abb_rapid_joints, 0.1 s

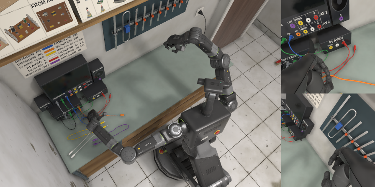R joints 149 -1 -71 45 -83 99 -155, 501 58 527, 0 0 -100, 87 50 0, 8, tips 18 31 106, 18 64 108, 7 43 74, -10 40 66, -22 39 60. L joints 113 96 -102 76 117 -54 -12, 461 616 76, 7 -34 -94, -98 -19 0, 0, tips 18 -38 106, 19 -50 108, 6 -45 63, -10 -43 56, -22 -42 51. Torso joints 134. Base. Camera -143 668 1604, 37 -25 -89, -45 -89 6
T_ROB_R: MoveAbsJ [149.5,-0.6,-70.9,44.8,-82.5,98.9,-154.8], vmax, fine, tool0;
T_ROB_R: g_MoveTo 8.0;
T_ROB_R: Set_thumb [17.5,30.6,106.2];
T_ROB_R: Set_index [18.0,63.8,108.0];
T_ROB_R: Set_middle [6.6,43.3,74.3];
T_ROB_R: Set_ring [-9.9,40.1,66.4];
T_ROB_R: Set_little [-21.6,39.0,59.9];
T_ROB_L: MoveAbsJ [113.5,96.1,-102.2,76.0,116.8,-53.7,-11.8], vmax, fine, tool0;
T_ROB_L: g_MoveTo 0.0;
T_ROB_L: Set_thumb [18.1,-37.8,106.4];
T_ROB_L: Set_index [19.3,-50.5,107.9];
T_ROB_L: Set_middle [6.5,-44.7,62.6];
T_ROB_L: Set_ring [-10.2,-43.3,55.9];
T_ROB_L: Set_little [-22.1,-42.1,50.6];
Set_torso [134.2];
Set_base [0.0,0.0,0.0];

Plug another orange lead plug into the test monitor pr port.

T_ROB_R: g_MoveTo 8.4;
T_ROB_R: Set_thumb [17.6,30.9,105.9];
T_ROB_R: Set_index [18.1,63.9,108.1];
T_ROB_R: Set_middle [6.6,43.3,74.5];
T_ROB_R: Set_ring [-9.9,40.2,66.5];
T_ROB_R: Set_little [-21.3,39.1,59.5];
T_ROB_L: MoveAbsJ [111.5,94.7,-105.4,71.2,122.8,-51.1,-18.6], vmax, fine, tool0;
T_ROB_L: g_MoveTo 0.6;
T_ROB_L: Set_thumb [18.3,-43.9,103.3];
T_ROB_L: Set_index [20.5,-44.0,103.6];
T_ROB_L: Set_middle [6.5,-44.7,62.5];
T_ROB_L: Set_ring [-10.2,-43.7,55.3];
T_ROB_L: Set_little [-21.7,-42.1,50.6];
Set_base [0.1,0.0,0.0];
